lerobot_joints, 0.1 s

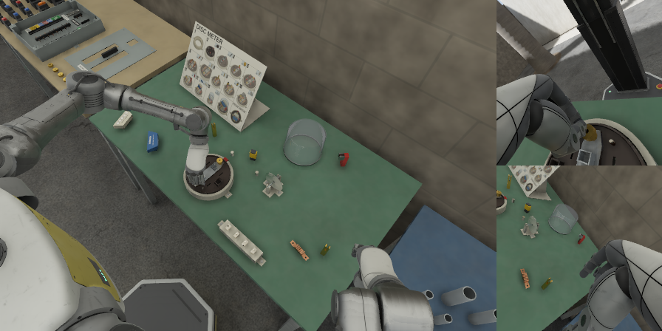R joints 32 106 -41 126 94 -37 7, 524 -439 313, 0 0 -100, 87 50 0, 54, tips 11 2 134, 16 99 135, 7 47 80, -11 43 71. L joints 58 46 -72 95 114 -76 -92, 509 146 75, -6 -5 -100, 79 61 -8, 0, tips 20 -55 126, 17 -61 134, 5 -50 130, -11 -58 131. Torso joints 872. Base. Camera 230 -372 1044, 39 36 -84, 68 -73 1
{"right_j1.pos": 32.4, "right_j2.pos": 105.7, "right_j3.pos": -41.3, "right_j4.pos": 126.0, "right_j5.pos": 93.6, "right_j6.pos": -36.6, "right_j7.pos": 7.0, "right_grip.pos": 52, "right_thumb_x.pos": 10.7, "right_thumb_y.pos": 2.4, "right_thumb_z.pos": 133.6, "right_index_x.pos": 16.4, "right_index_y.pos": 99.2, "right_index_z.pos": 135.4, "right_middle_x.pos": 6.9, "right_middle_y.pos": 46.7, "right_middle_z.pos": 80.2, "right_ring_x.pos": -10.8, "right_ring_y.pos": 43.4, "right_ring_z.pos": 70.9, "left_j1.pos": 58.2, "left_j2.pos": 46.4, "left_j3.pos": -71.8, "left_j4.pos": 94.9, "left_j5.pos": 113.8, "left_j6.pos": -76.3, "left_j7.pos": -92.1, "left_grip.pos": 0, "left_thumb_x.pos": 20.0, "left_thumb_y.pos": -54.8, "left_thumb_z.pos": 126.0, "left_index_x.pos": 17.4, "left_index_y.pos": -61.4, "left_index_z.pos": 134.0, "left_middle_x.pos": 5.4, "left_middle_y.pos": -50.3, "left_middle_z.pos": 130.0, "left_ring_x.pos": -11.2, "left_ring_y.pos": -57.7, "left_ring_z.pos": 131.3, "t1.pos": 872.0, "forward.pos": 0.0, "left.pos": 0.0, "turn_left.pos": 0.0}

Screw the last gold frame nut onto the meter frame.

{"right_j1.pos": 32.4, "right_j2.pos": 105.6, "right_j3.pos": -41.3, "right_j4.pos": 126.1, "right_j5.pos": 93.4, "right_j6.pos": -36.6, "right_j7.pos": 7.2, "right_grip.pos": 53, "right_thumb_x.pos": 10.7, "right_thumb_y.pos": 2.3, "right_thumb_z.pos": 133.6, "right_index_x.pos": 16.4, "right_index_y.pos": 99.3, "right_index_z.pos": 135.4, "right_middle_x.pos": 6.9, "right_middle_y.pos": 47.1, "right_middle_z.pos": 80.0, "right_ring_x.pos": -10.8, "right_ring_y.pos": 43.5, "right_ring_z.pos": 70.3, "left_j1.pos": 58.1, "left_j2.pos": 46.4, "left_j3.pos": -71.9, "left_j4.pos": 94.9, "left_j5.pos": 113.6, "left_j6.pos": -76.0, "left_j7.pos": -92.3, "left_grip.pos": 0, "left_thumb_x.pos": 20.0, "left_thumb_y.pos": -69.8, "left_thumb_z.pos": 118.0, "left_index_x.pos": 21.4, "left_index_y.pos": -40.4, "left_index_z.pos": 124.9, "left_middle_x.pos": 5.5, "left_middle_y.pos": -50.4, "left_middle_z.pos": 129.6, "left_ring_x.pos": -11.2, "left_ring_y.pos": -57.6, "left_ring_z.pos": 131.3, "t1.pos": 872.1, "forward.pos": 0.1, "left.pos": 0.1, "turn_left.pos": 0.0}
